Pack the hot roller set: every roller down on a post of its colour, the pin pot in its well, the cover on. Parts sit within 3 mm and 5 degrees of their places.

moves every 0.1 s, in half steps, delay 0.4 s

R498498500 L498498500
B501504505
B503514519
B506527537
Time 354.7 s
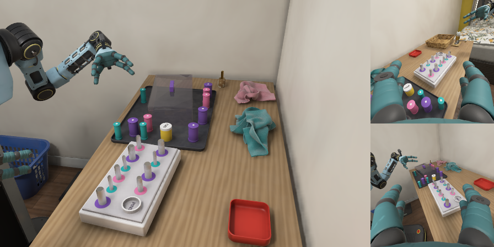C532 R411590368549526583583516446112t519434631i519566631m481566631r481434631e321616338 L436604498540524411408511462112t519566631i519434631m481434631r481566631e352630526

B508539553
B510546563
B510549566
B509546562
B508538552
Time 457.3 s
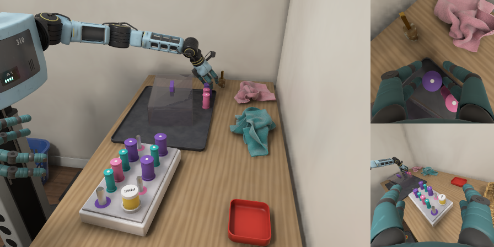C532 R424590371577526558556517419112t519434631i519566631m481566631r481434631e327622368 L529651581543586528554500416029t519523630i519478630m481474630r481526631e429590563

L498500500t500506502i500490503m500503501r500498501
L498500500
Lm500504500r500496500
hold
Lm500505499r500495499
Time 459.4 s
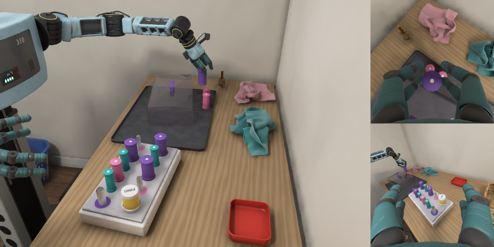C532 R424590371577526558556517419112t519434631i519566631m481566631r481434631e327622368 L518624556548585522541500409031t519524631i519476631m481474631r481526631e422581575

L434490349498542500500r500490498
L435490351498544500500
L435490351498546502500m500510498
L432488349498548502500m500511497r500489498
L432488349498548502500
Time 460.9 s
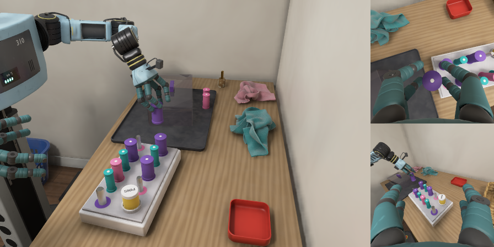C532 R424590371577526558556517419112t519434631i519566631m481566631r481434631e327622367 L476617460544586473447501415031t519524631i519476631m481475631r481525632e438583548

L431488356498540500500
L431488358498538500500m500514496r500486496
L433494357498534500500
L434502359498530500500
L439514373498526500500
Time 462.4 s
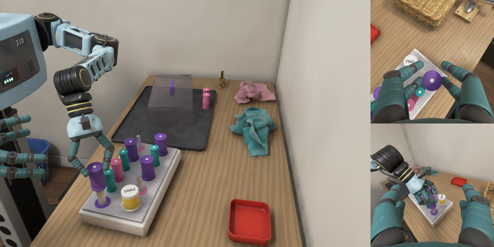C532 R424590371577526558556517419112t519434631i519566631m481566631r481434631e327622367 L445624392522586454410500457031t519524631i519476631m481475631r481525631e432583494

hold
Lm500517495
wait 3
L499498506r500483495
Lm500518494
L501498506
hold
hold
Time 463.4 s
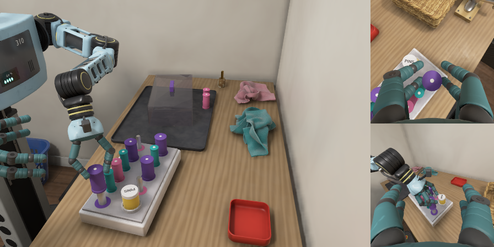C532 R424590370577526558556517419112t519434631i519566631m481566631r481434631e327622367 L445625392522586454410500457031t519524631i519476631m481475631r481525631e432584494

hold
Lm500518494r500482495
L498500502
L498502502
L498508502m500519494
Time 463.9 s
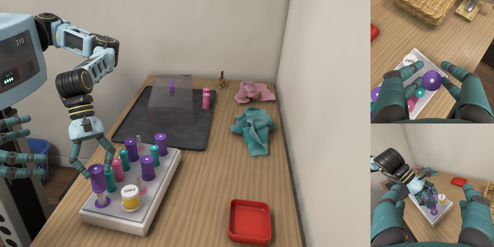C532 R424590370577526558556517419112t519434631i519566631m481566631r481434631e327622367 L446625392522586454410500457031t519524631i519476631m481475631r481525631e432584494

L496510502
L497512504r500481495
L497512504
L499508504
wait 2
Lr500480494
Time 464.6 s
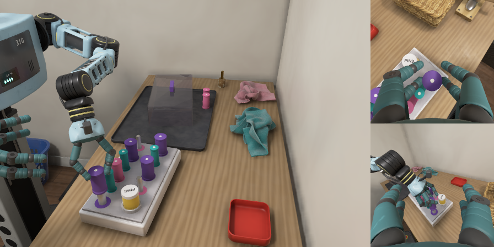C532 R424590370577526558556517419112t519434631i519566631m481566631r481434631e327622367 L445627392522586454410500457031t519524631i519476631m481475631r481525631e432585494

Lm500520494
hold
L498508502
L498526502
L498542502
L498550502m500520493r500479493
L498546502
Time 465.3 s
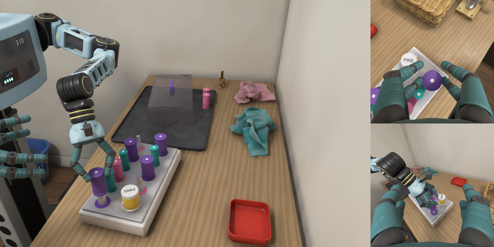C532 R424590370577526558556517419112t519434631i519566631m481566631r481434631e327622367 L445628392522586454410500457031t519524631i519476631m481475631r481525631e432585494

L498534502
L499520504t500509500i500491500m500511495r500488495
L499508504m500509496r500490496
Lm500508496r500491496
Lm500507497r500493497
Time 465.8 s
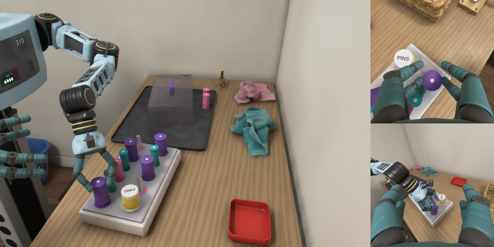C532 R424590370577526558556517419112t519434631i519566631m481566631r481434631e327622367 L445638392522586454410500457031t519524631i519476631m481475631r481525631e431589494

Lm500506498r500494498
Lm500505499r500496498
Lm500503499r500497499
Lm500502499r500498499
Lm500501500r500499500
Lm500499500r500500501
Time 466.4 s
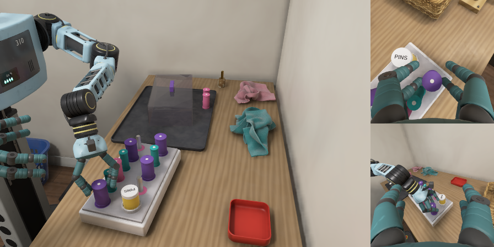C532 R424590370577526558556517419112t519434631i519566631m481566631r481434631e327622367 L445639392522586454410500457049t519533631i519468631m481474630r481526630e431590495

Lm500498501r500501500
Lm500497501r500502500
Lm500495501r500503500
Lm500495501r500505501
hold
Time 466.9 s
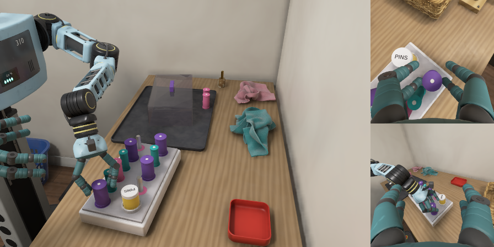C532 R424590370577526558556517419112t519434631i519566631m481566631r481434631e327622367 L445639392522586454410500457049t519533631i519468631m481473630r481527630e431590495

hold
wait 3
L499470504
L501444508
L509424523500496500500
L520426546500492500500m500501500r500499500
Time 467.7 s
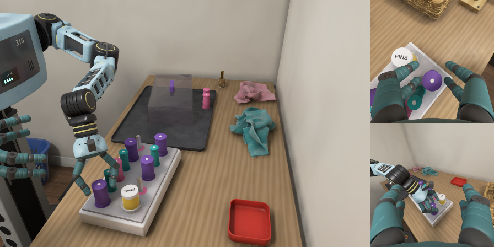C532 R424590370577526558556517419112t519434631i519566631m481566631r481434631e327622367 L445639392522586454410500457049t519533631i519468631m481467631r481532631e431590495

L537440582500484500500t500494499i500508499m500509499r500492499e532486564
L553456612500478500500t500497500i500502500m500502500r500498500
L564478637502470502500t500493499i500511498m500511498r500489498
L569494648502464502500t500501500i500499500m500498500r500502500
L572506652504460501500i500498501
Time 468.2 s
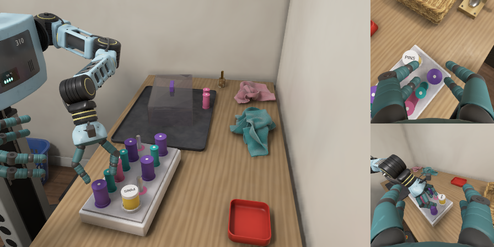C532 R424590370577526558556517419112t519434631i519566631m481566631r481434631e327622367 L448627397524586454411500454049t519533631i519468631m481468631r481532631e435584500

L572512654504456501500t500503501r500505501
L572514654504452503500
L572516656502448504500
L573516658502446504500
L573516658502444504500
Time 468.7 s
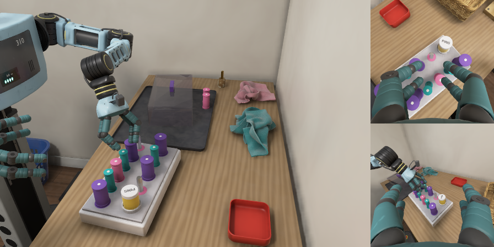C532 R424590371577526558556517419112t519434631i519566631m481566631r481434631e327622367 L462624425533586461424500435041t519529631i519472631m481472631r481529630e441585525

L571516658502444504500
L571518658502442504500
L571516658502442504500
L571516658502440504500
L571516658502442504500
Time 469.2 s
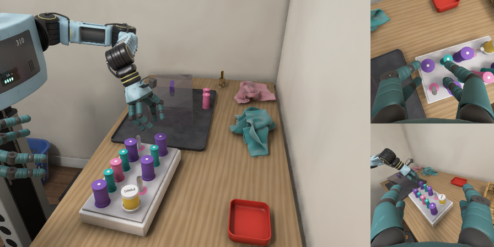C532 R424590371577526558556517419112t519434631i519566631m481566631r481434631e327622367 L477627458543587477454499411043t519530631i519470631m481470631r481530631e437585547

L569516659502442502500
L568514657502444502500
L568514657502444502500
L568514657500446502500
L566516657500448502500
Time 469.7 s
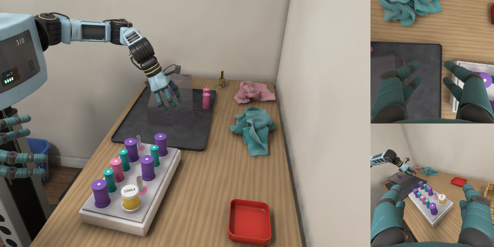C532 R424590371577526558556517419112t519434631i519566631m481566631r481434631e327622367 L491630488546589494490499400043t519530631i519470631m481470631r481530631e432585560

L566516655500450502500
L566514655500454502500
L566514653500458502500
L563516649500462500500
L558520638500468500500
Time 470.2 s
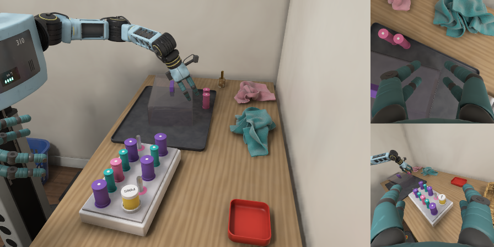C532 R424590371577526558556517419112t519434631i519566631m481566631r481434631e327622367 L508634525541590514533499406043t519530631i519470631m481470631r481530631e427584568

L552522620502474500500
L540524592502482500500
L526526565502488498500
L515524536502494498500
L506520515
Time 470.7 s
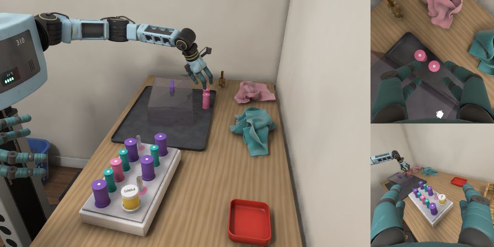C532 R424590371577526558556517419112t519434631i519566631m481566631r481434631e327622367 L521638557534591524559500419043t519530631i519470631m481470631r481530631e430585564

L501514504
L498510500
hold
hold
hold
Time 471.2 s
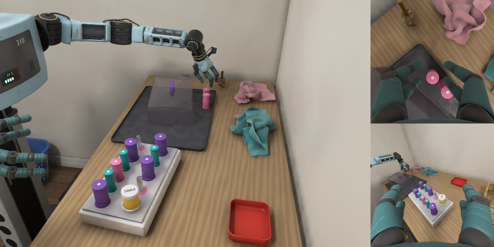C532 R424590371577526558556517419112t519434631i519566631m481566631r481434631e327622367 L526643568532591527565500424043t519530631i519470631m481470631r481530631e433586559

hold
hold
hold
L498498496
hold
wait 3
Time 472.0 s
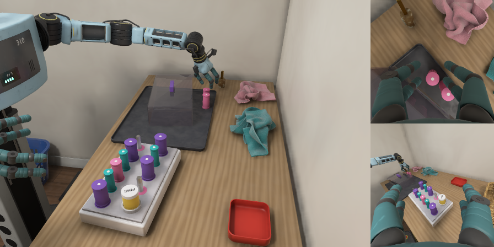C532 R424590371577526558556517419112t519434631i519566631m481566631r481434631e327622367 L526644568532591527565500424043t519530631i519470631m481470631r481530631e433586559

L496512501
L496524501
L496534501
L498532498t500499500i500501500
L498526500t500494499i500509498m500508499r500491499
L498516500t500497500i500502500m500503500r500497500
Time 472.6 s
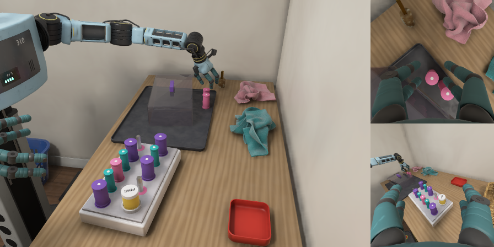C532 R424590371577526558556517419112t519434631i519566631m481566631r481434631e327622367 L526645567532591527565500424043t519530631i519470631m481470631r481530631e433587559

Lt500492499i500512498m500511498r500489498
Lt500501500i500498500m500499500r500501500
hold
Lt500498500i500502500m500502500r500497500
Lt500487497i500518495m500518495r500482495
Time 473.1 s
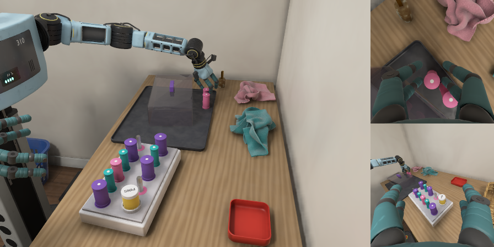C532 R424590371577526558556517419112t519434631i519566631m481566631r481434631e327622367 L526651567532591527565500424035t519526631i519475631m481474630r481526631e433589557

Lt500477492i500533486m500532487r500467486
Lt500499500i500501500m500503500r500497500
Lt500507503i500488505m500500501r500500501
Li500483507
L498500500m500502501
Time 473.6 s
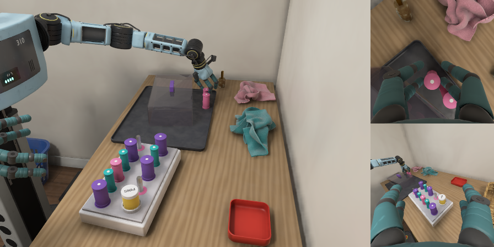C532 R424590371577526558556517419112t519434631i519566631m481566631r481434631e327622367 L526651567532591527565500424025t519521630i519480630m481478630r481522630e433589557

Lr500498500
Lm500503500
Lr500497500
Lm500504499
hold
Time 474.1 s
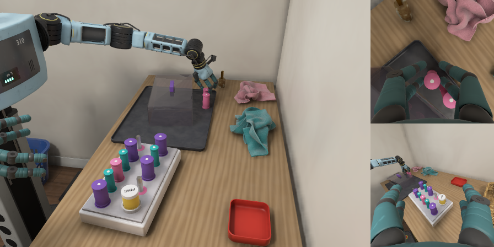C532 R424590371577526558556517419112t519434631i519566631m481566631r481434631e327622367 L526651567532591527565500424024t519520631i519480631m481477632r481523631e433589557

Lr500496499
Lm500504499
L496496501m500505499
L496476501r500495499
L496450501
L496416499
L493394493m500506498
L483390476
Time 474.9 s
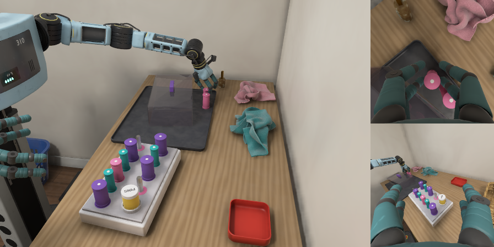C532 R424590371577526558556517419112t519434631i519566631m481566631r481434631e327622367 L526650567532591527565500424025t519520631i519479631m481478632r481522632e433589558

L472400455r500494498
L454418427
L441434403500502500500
L429454382500504500500m500506498
L423470371r500493498
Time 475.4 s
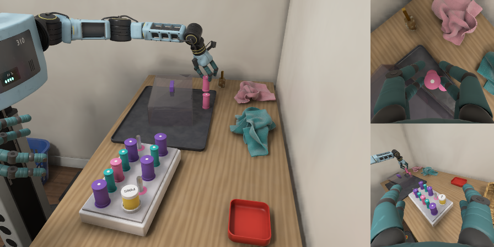C532 R424590371577526558556517419112t519434631i519566631m481566631r481434631e327622367 L524631564533591527565500424025t519520631i519479631m481478631r481522632e431582563

L421484367498504502500m500507498
L420492365498506502500e512496484
L420496365e517498476
L418498365498506502500
L418500365498506502500r500492498
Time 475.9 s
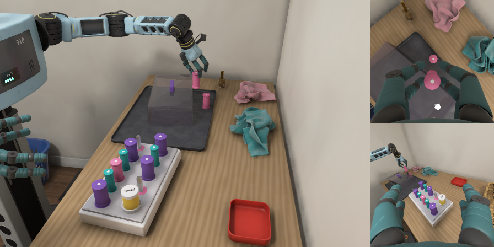C532 R424590371577526558556517419112t519434631i519566631m481566631r481434631e327622367 L510621540534590527563500422025t519520631i519479631m481478631r481522631e428580568

L418498365498506502500m500508498
L418500365500506502500
L418498363500506502500e535498425
L418498363498506502500e536474417
L420498365498506502500r500492497e533450413
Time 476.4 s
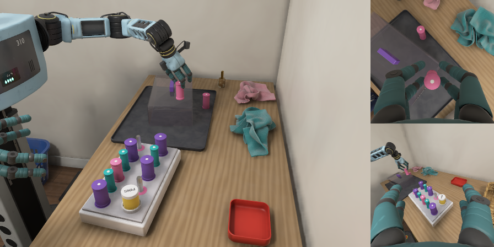C532 R424590371577526558556517419112t519434631i519566631m481566631r481434631e327622367 L494620512535590525560499420025t519520631i519479631m481478631r481522631e432580561

Re504500499 L421500367m500509498r500491497e528442404
L421502371500504500500e521440398
L426504380e513452398
L434508395
L449514418498502502500
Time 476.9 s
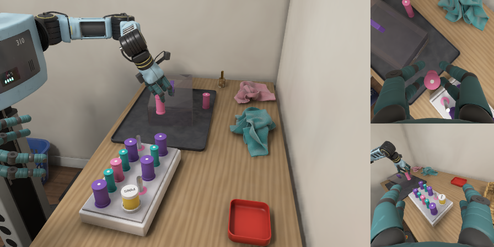C532 R424590371577526558556517419112t519434631i519566631m481566631r481434631e327622367 L477620483535590524556500417025t519520631i519479631m481478631r481521631e440575544

L462518440m500510498
L478522467
L488520487m500510497r500491498
L496514499
L498508502
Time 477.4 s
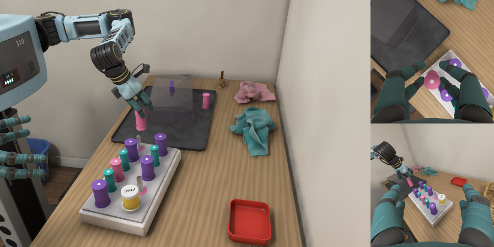C532 R424590370577526558556517419112t519434631i519566631m481566631r481434631e328623367 L465622461536590524555500416025t519520631i519479631m481478631r481521631e441569525

Lm500510497
Lr500490497
L498500502r500489497
hold
hold
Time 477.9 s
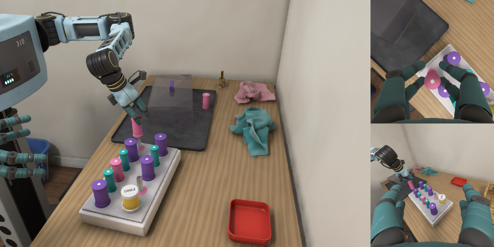C532 R424590371577526558556517419112t519434631i519566631m481566631r481434631e328623367 L463625459535591523555500416025t519520631i519479631m481479631r481522631e441571523

hold
Lr500489497
L499498504m500510496r500488497
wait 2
L499500504
Lm500511497
Lr500488496
hold
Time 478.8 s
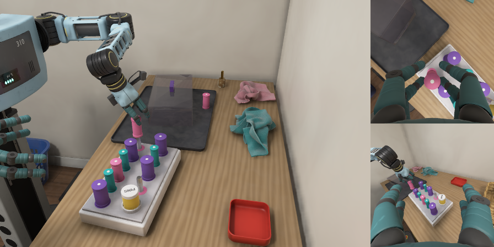C532 R424590370577526558556517419112t519434631i519566631m481566631r481434631e328623367 L463625459535591523555500416025t519520631i519479631m481478631r481521631e441571523

Lm500512497
L500502502
L500506502
L500510502
L498510502
L498512502m500513496
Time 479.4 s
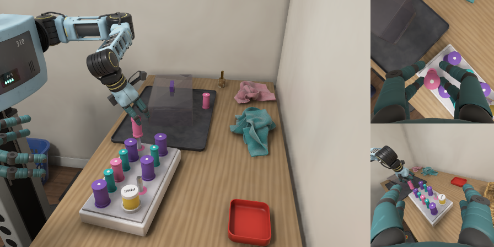C532 R424590370577526558556517419112t519434631i519566631m481566631r481434631e328623367 L463626460535591523555500416025t519520631i519479631m481478631r481521631e441571523

L498510502
hold
hold
Lm500514496
hold
